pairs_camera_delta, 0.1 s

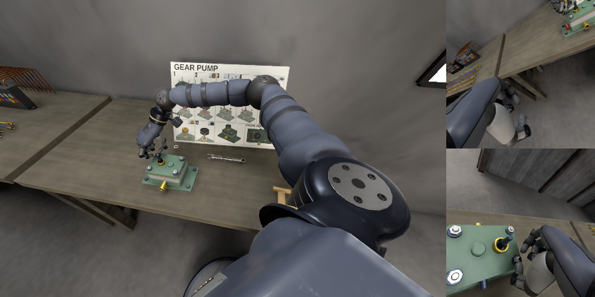R -259 23 608, 0 67 75, -78 47 -42, 9, tips 17 30 106, 18 65 108, 6 44 74, -10 40 66, -21 39 59. L -532 276 180, 0 67 74, 21 72 -66, 9, tips 18 -30 107, 18 -64 107, 7 -43 74, -10 -40 66, -22 -39 60. Base. Head -42 48. Camera 1418, 0 -67 -74

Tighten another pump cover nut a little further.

R: position x=+0 y=+3 z=+4 rotation rx=-0.1 ry=-0.4 rz=+0.1 thumb thumb_x=+0 thumb_y=+0 thumb_z=+0 index index_x=+0 index_y=+0 index_z=+0 middle middle_x=+0 middle_y=+0 middle_z=+0 ring ring_x=+0 ring_y=+0 ring_z=+0 little little_x=+0 little_y=+0 little_z=+0 | L: position x=+0 y=+0 z=+0 grip=+1 thumb thumb_x=+0 thumb_y=+0 thumb_z=+0 index index_x=+0 index_y=+0 index_z=+0 middle middle_x=+0 middle_y=+0 middle_z=+0 ring ring_x=+0 ring_y=+0 ring_z=+0 little little_x=+0 little_y=+0 little_z=+0 | base forward=+0 left=+0 turn_left=+0.0
